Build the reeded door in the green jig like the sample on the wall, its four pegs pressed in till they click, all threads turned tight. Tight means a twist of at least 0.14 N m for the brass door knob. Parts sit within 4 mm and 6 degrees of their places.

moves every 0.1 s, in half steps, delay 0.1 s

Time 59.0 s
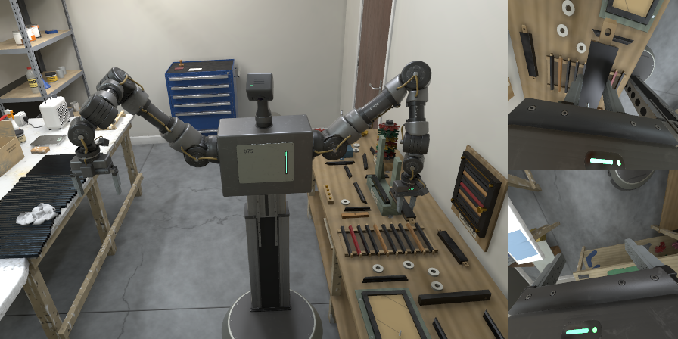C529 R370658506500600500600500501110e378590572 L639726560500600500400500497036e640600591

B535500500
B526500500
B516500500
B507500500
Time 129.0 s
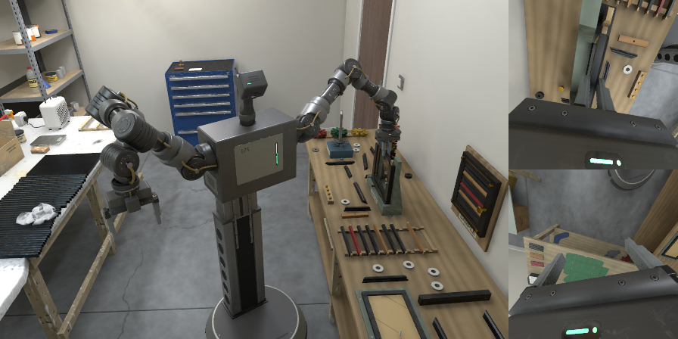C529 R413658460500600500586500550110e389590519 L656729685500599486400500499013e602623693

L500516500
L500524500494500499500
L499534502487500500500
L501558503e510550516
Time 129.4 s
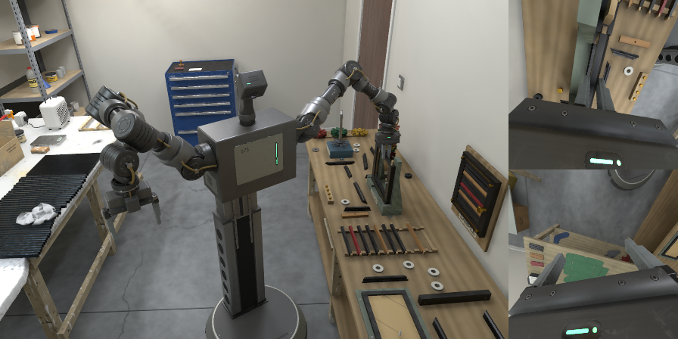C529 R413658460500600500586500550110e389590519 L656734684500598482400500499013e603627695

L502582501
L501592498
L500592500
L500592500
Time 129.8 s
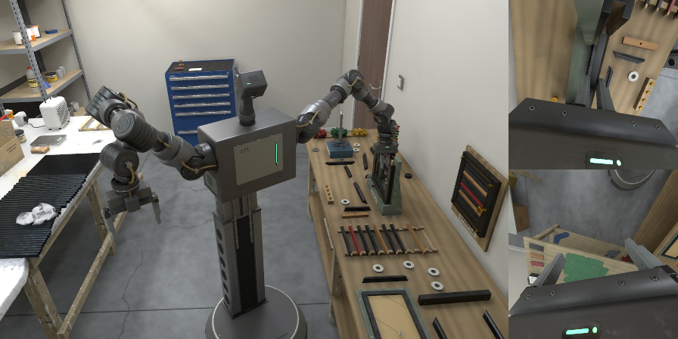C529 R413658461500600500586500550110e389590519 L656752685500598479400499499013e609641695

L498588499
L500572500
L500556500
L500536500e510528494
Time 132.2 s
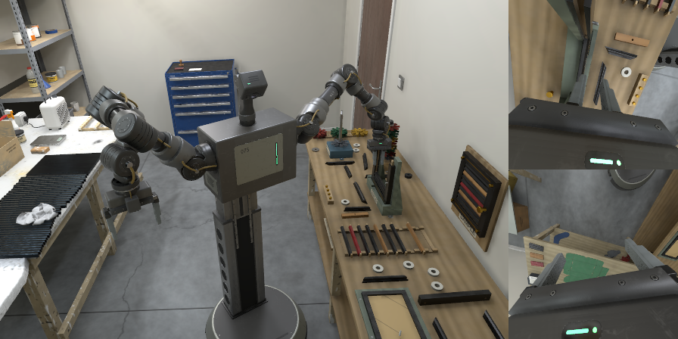C529 R413658460500600500586500550110e389590519 L647739687501598480400501499026e598627699

L462412464
L468422445
L475448424
L486478407e502488492
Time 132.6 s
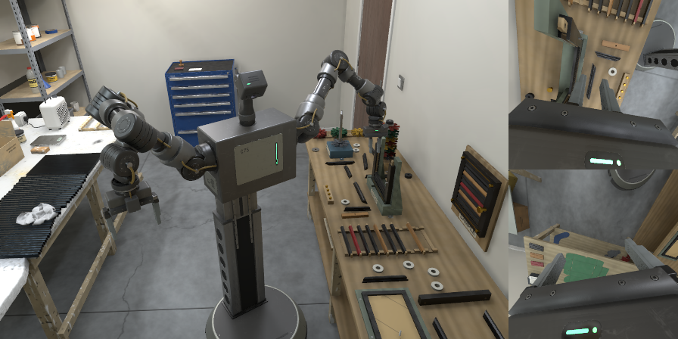C529 R412658460500600500586500550110e389590519 L638718677501598480400501499026e586610696

L498508400
L508530398
L514546404
L519554408
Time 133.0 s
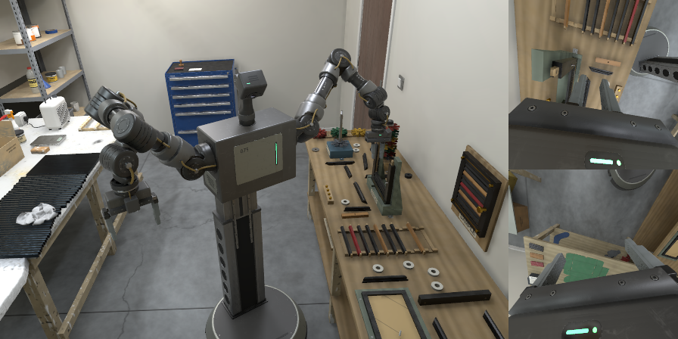C529 R413658460500600500586500550110e389590519 L638721655500598480400500499026e596614693

L521558412
L523562417
L526564421
L529568423
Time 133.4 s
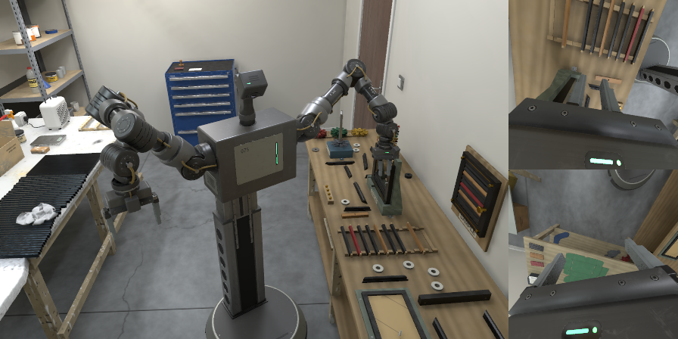C529 R413658460500600500586500550110e389590519 L642734636500598480400500499026e613628686

L532572426
L533572429
L536572431
L539574434
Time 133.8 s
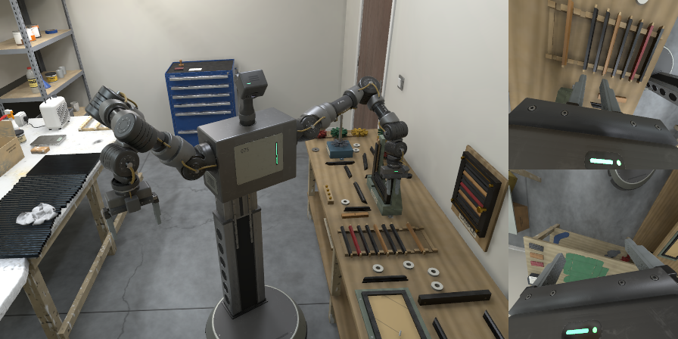C529 R413658460500600500586500550110e389590519 L650750620500598480400500499026e626649677

L540576437
L542576441
L547578445
L551576450
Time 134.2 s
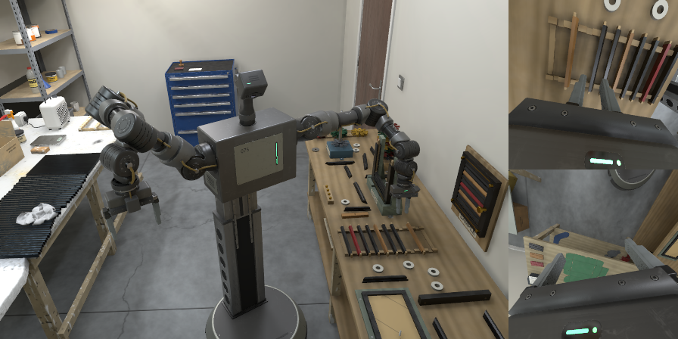C529 R413658460500600500586500550110e389590519 L657765608500598480400499499026e631667669

L557576455
L557570464
L546554477
L536534487
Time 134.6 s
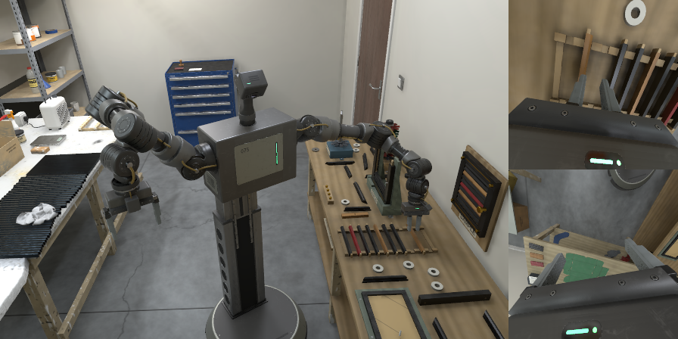C529 R413658460500600500586500550110e389590519 L670784597499598479400499499026e633690651

L522516496
L506504501
hold
hold
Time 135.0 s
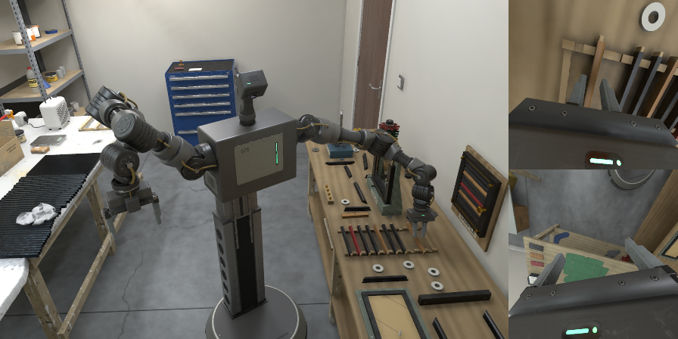C529 R413658460500600500586500550110e389590519 L674787596500598480400500499026e633692647

hold
hold
L501518503
L499536506
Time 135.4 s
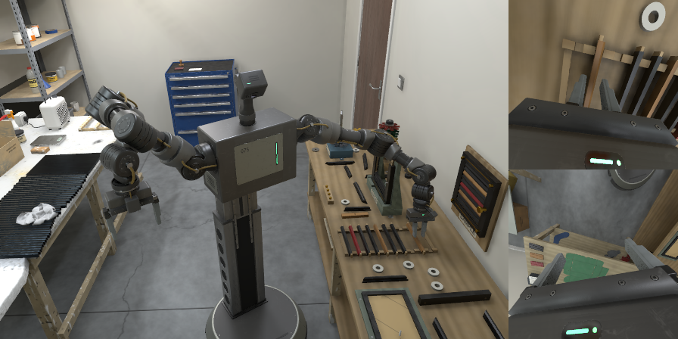C529 R413658460500600500586500550110e389590519 L674788596500598480400500499026e633693647

L500542504
L501538503
L500522500
hold
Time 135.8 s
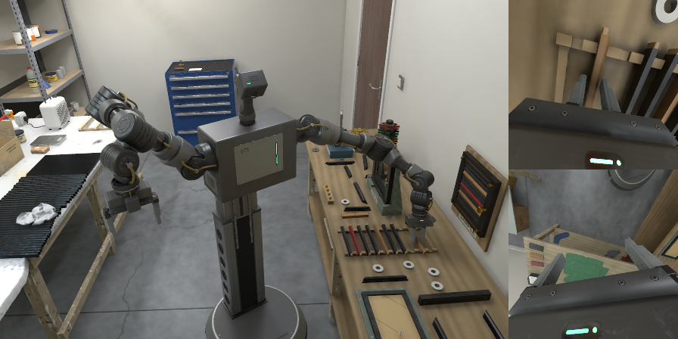C529 R413658460500600500586500550110e389590519 L674796597500598480400500499026e632697644

hold
L497500501500500500474
L500500500
hold
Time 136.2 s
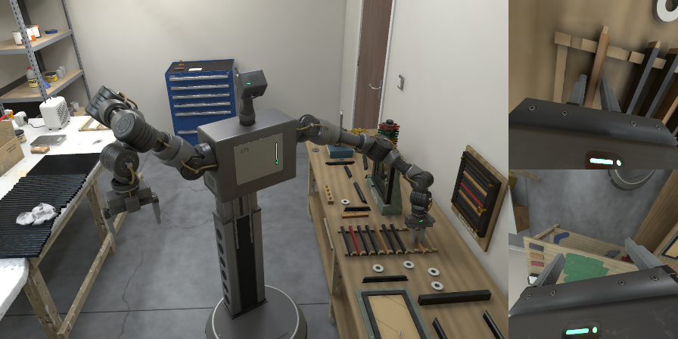C529 R413658460500600500586500550110e389590519 L673796597500598480400500499025e632697644

L500500500
hold
hold
L500488500
L500468500
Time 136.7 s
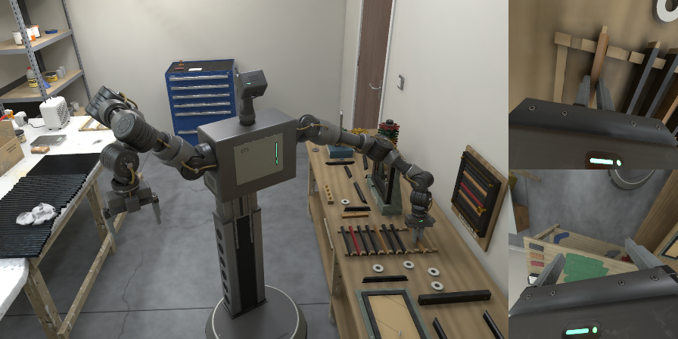C529 R413658460500600500586500550110e389590519 L674795597500598480400500499014e632696645

L500456500
L500454500
L500466500
hold
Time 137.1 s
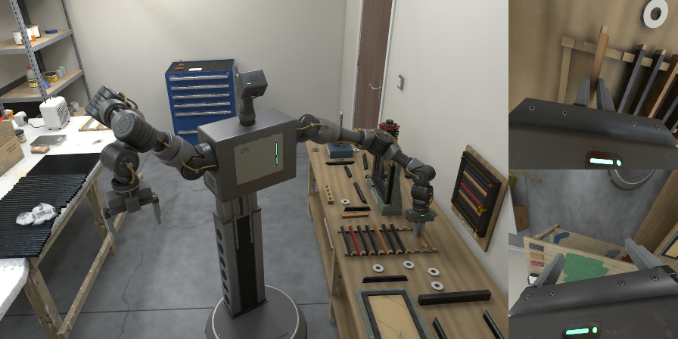C529 R413658460500600500586500550110e389590519 L674786597500598480400500499014e633691648

L500498500
L500500500
hold
L490492506
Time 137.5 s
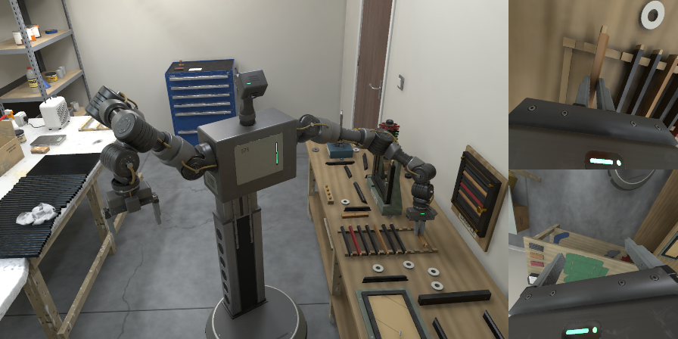C529 R413658460500600500586500550110e389590519 L674786597500598480400500499014e634691649

L473478517
L454464532
L437452544
L429442549
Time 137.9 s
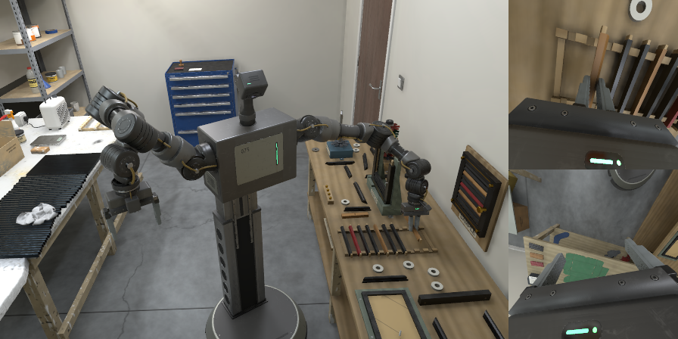C529 R413658460500600500586500550110e389590519 L667780602501598480400501499014e633686656

L426438551
L426438551
L429438553
L432436557e473392538
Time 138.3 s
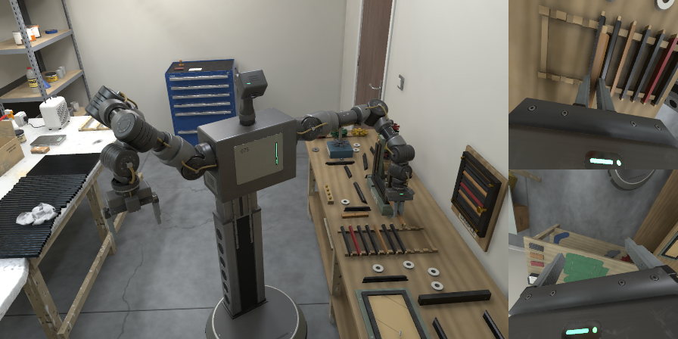C529 R413658460500600500586500550110e389590519 L649765615501598480400501499014e629658673

L435436559
L439434561
L443434563
L449432564
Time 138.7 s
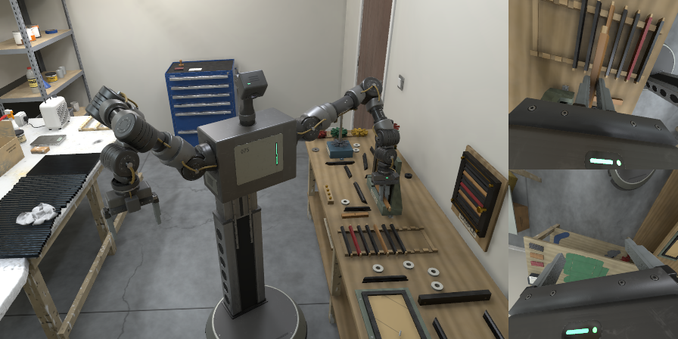C529 R413658460500600500586500550110e389590519 L636751628501598480400501499014e621635679

L454430566
L459430569
L468432574
L478432577
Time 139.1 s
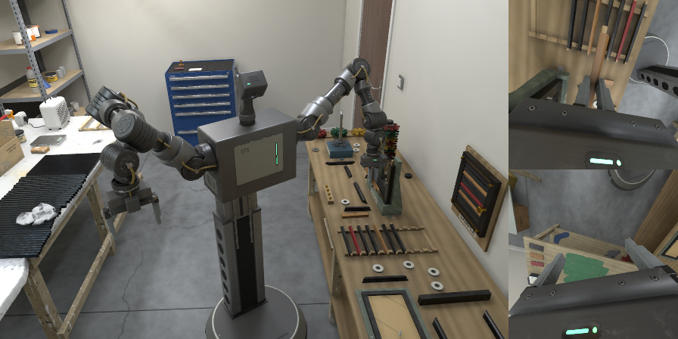C529 R413658460500600500586500550110e389590519 L627735643501598480400500499014e605615685

L490434580
L507438582
L522442584
L541452582
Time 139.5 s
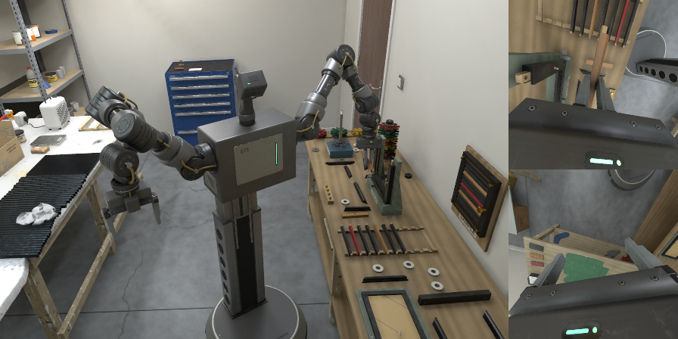C529 R412658460500600500586500550110e389590519 L627723659501598479400500499014e592605688

L557462582
L569474575
L581486569
L582498559
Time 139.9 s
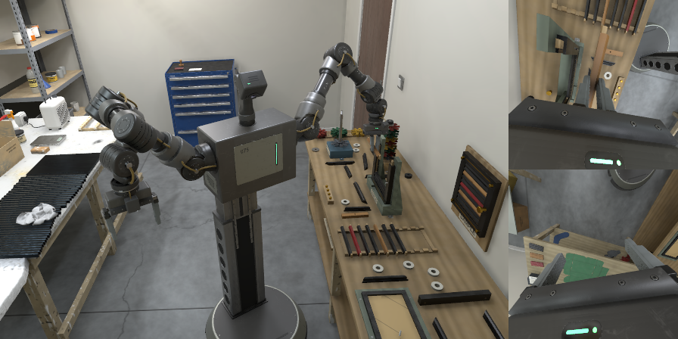C529 R412658460500600500586500550110e389590519 L642715678500598479400500499014e591604688

L576508544
L559520529
L536532514
L518528505
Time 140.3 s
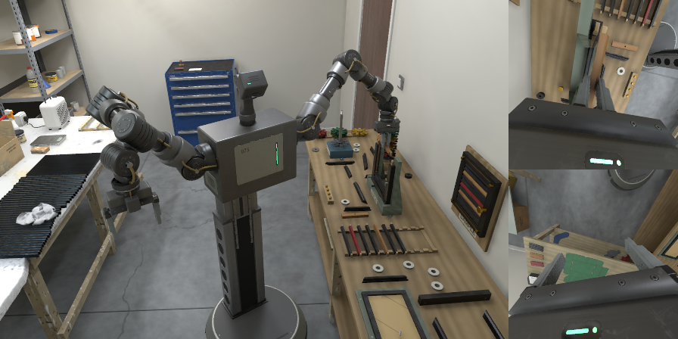C529 R413658460500600500586500550110e389590519 L655719685500598479400500499014e600612687

L506514501
hold
hold
hold
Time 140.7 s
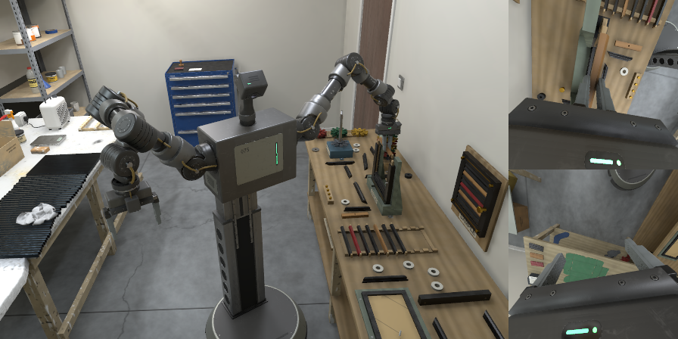C529 R413658460500600500586500550110e389590519 L656721685500598480400500499014e602613687

hold
L500512500502500501500
L500522500504500500500
L499526502507500499500
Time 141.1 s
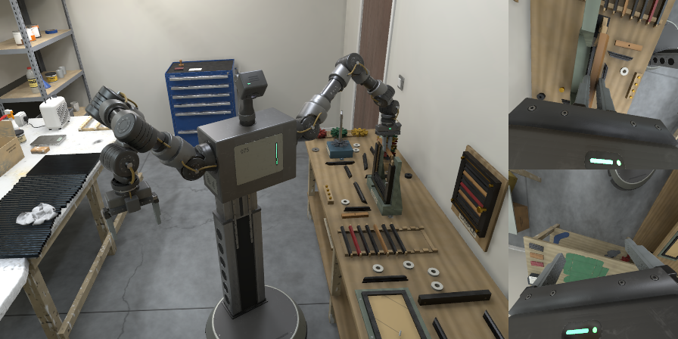C529 R413658460500600500586500550110e389590519 L656723685500598481400500499014e603614687

L499526502509500500500
L498522499
L498516499
L499514497
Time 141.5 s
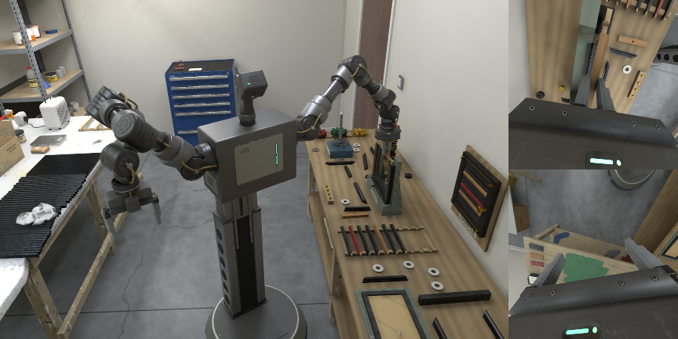C529 R413658460500600500586500550110e389590519 L656727685500599485400500499014e605616686

L500514496
L500514496
L501516498
L499522502494500499500
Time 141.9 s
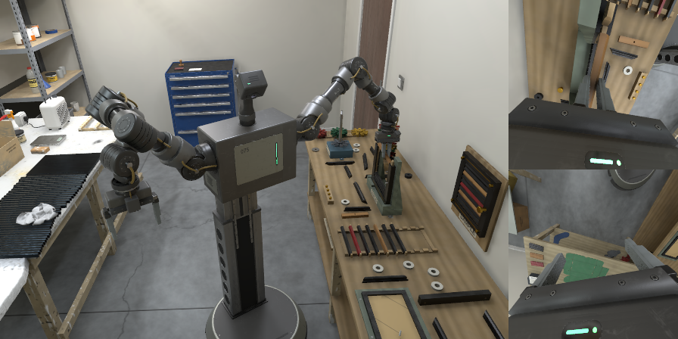C529 R413658460500600500586500550110e389590519 L656731684500599485400500499014e607618686

L499530502489500499500
L499550502491500500500e509546523
L501572503
L503584499
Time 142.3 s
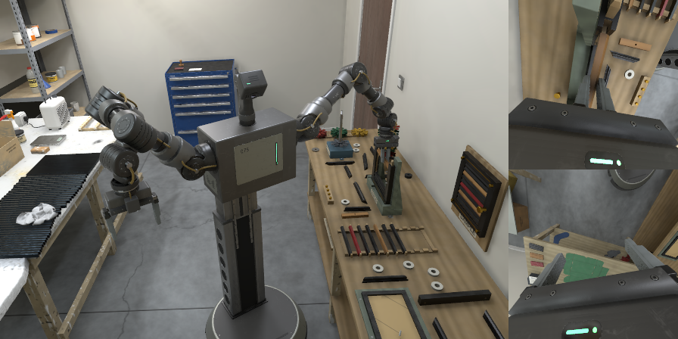C529 R412658460500600500586500550110e389590519 L655740685500598479400500499014e607624690

L501588498
L501584498
L498578499
L497562501
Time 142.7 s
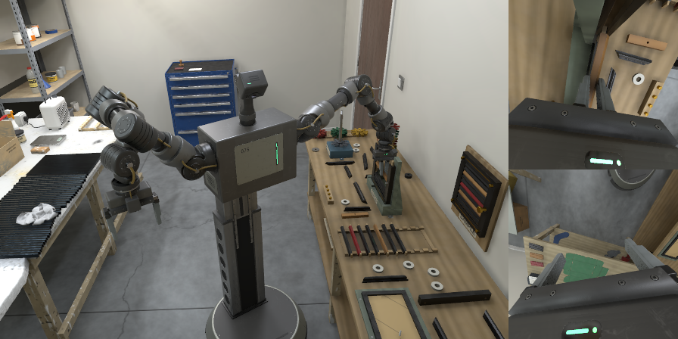C529 R413658460500600500586500550110e389590519 L656759685500598479400500499013e614638690

L500546500
L500532500
L500520500
L500508500
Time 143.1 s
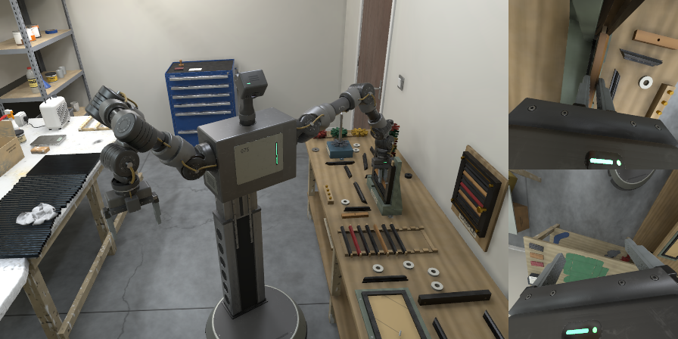C529 R413658460500600500586500550110e389590519 L656769685500598479400500499014e618647688

hold
hold
hold
L500506500499500502513
hold
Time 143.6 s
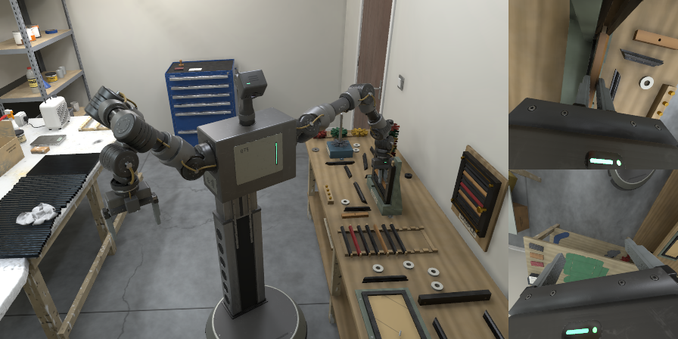C529 R412658460500600500586500550110e389590519 L656769685501598479400500499013e618648688

hold
hold
L500494500
L498474499
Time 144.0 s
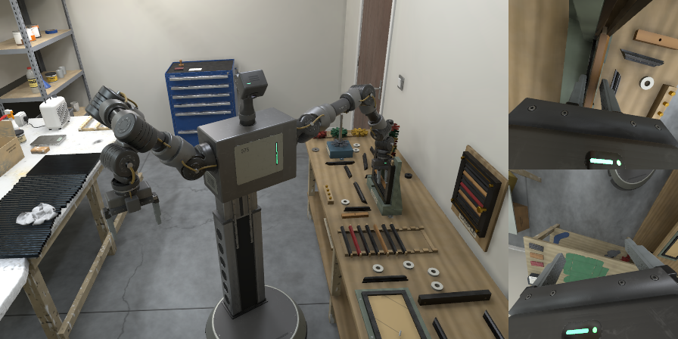C529 R413658460500600500586500550110e389590519 L656770685500598479400500499026e618648687

L497452501501500498500e479462514
L489438503e470450518
L478430502
L460424499
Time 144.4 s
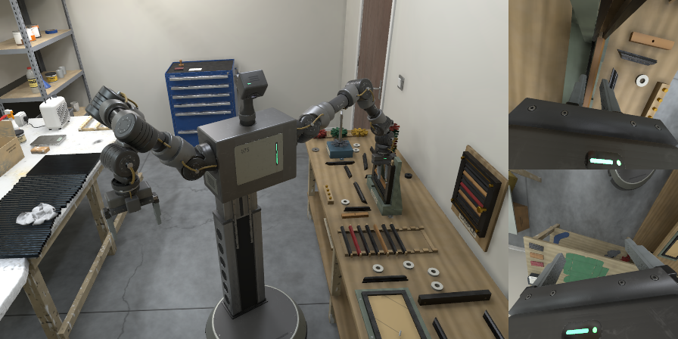C529 R413658460500600500586500550110e389590519 L655761685501598479400501499026e614641690

L443420493
L437426474
L435438452
L439456432
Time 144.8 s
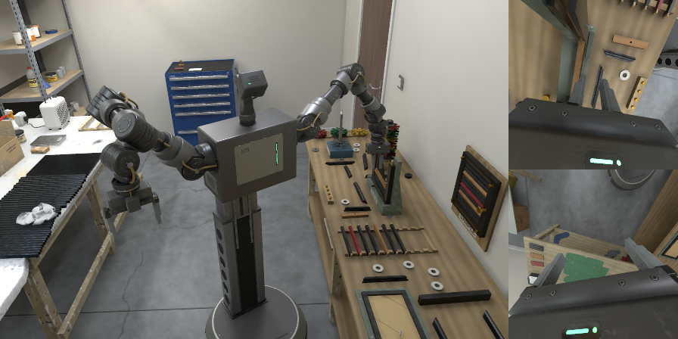C529 R413658460500600500586500550110e389590519 L642742681501598480400501499026e602620692

L449476417e479468498
L458496408
L469510403
L479522401
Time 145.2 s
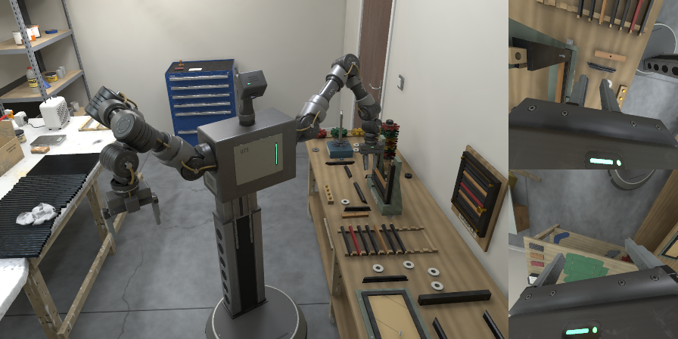C529 R412658460500600500586500550110e389590519 L631738663501598480400501499026e601616690

L488530401
L499540402
L505546403
L511552409
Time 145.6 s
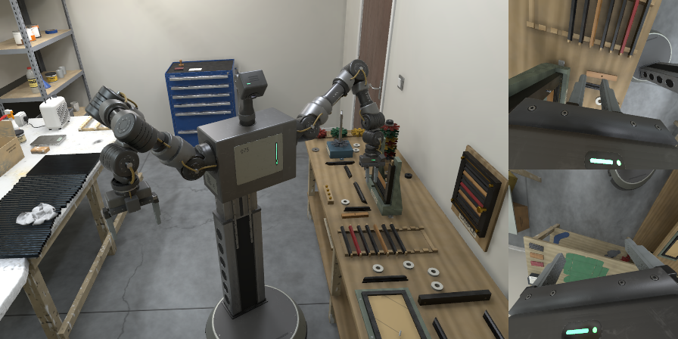C529 R413658460500600500586500550110e389590519 L629746641501598479400500499026e613627685

L519556413
L526558416
L530560421
L534564425
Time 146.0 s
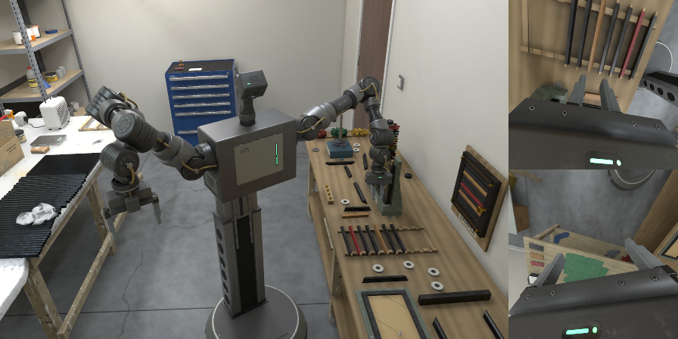C529 R413658460500600500586500550110e389590519 L634758622500598479400500499026e625648677

L540566428
L546566434
L549568437500498500500
L550568443
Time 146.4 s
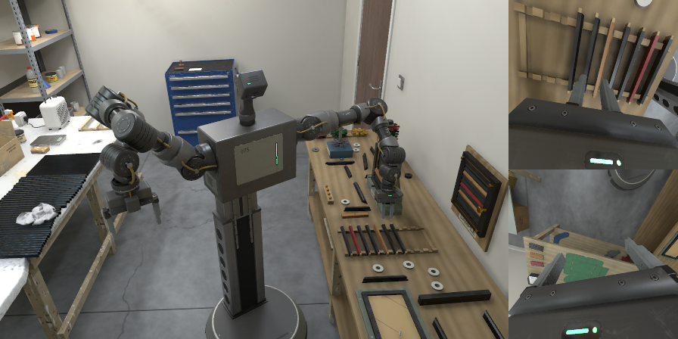C529 R413658460500600500586500550110e389590519 L641771608500598479400500499026e630666671

L551562450
L542550463
L528534476
L514516490
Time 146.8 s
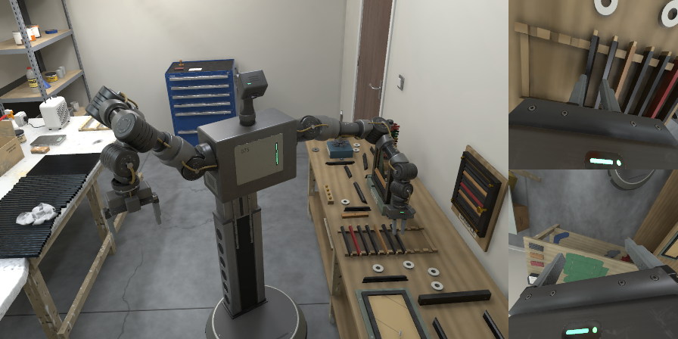C529 R413658460500600500586500550110e389590519 L652786597500598479400499498026e632686658

L505504498
hold
hold
hold
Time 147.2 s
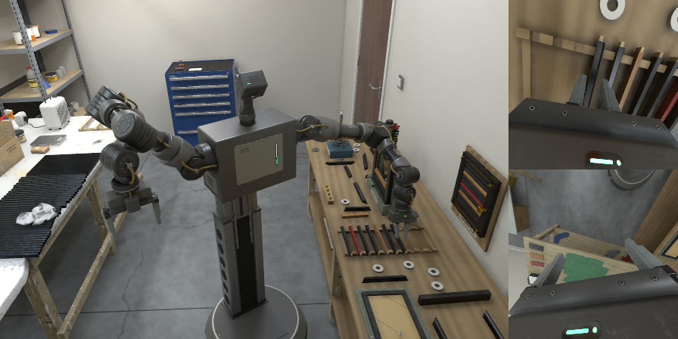C529 R413658460500600500586500550110e389590519 L654787596500598479400500498026e632686658

L500516504
L498534508
L497542505
L499538502
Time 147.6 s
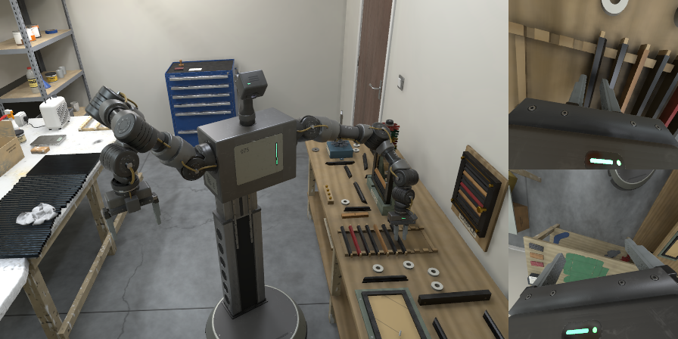C529 R413658460500600500586500550110e389590519 L653793597500598479400500498026e632689657

L500522500
hold
hold
L500498500500502500474
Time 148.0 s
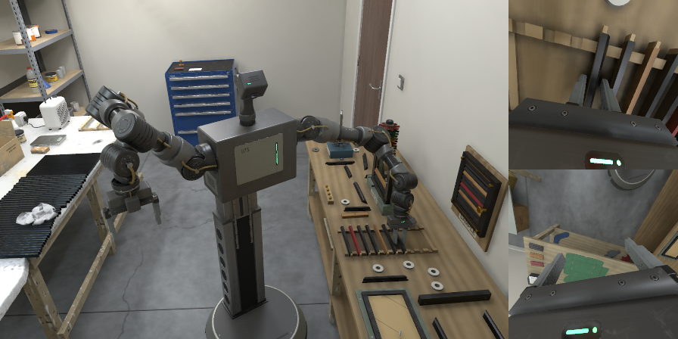C529 R413658460500600500586500550110e389590519 L653796597500598479400500498026e631691656

hold
hold
hold
hold
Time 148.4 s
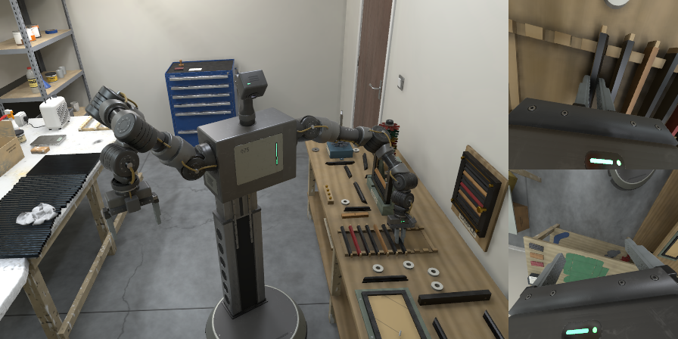C529 R413658460500600500586500550110e389590519 L653796597500598479400500499013e631691656

hold
L498496499
L498478499
L500460500
L502454501
L500460500
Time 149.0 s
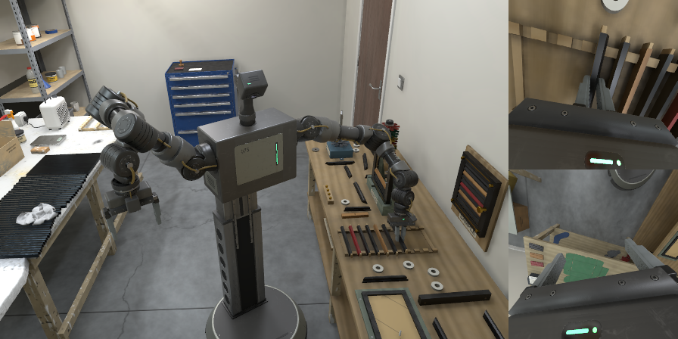C529 R413658460500600500586500550110e389590519 L653791597500598479400500499013e632688657

L499476502
hold
hold
hold
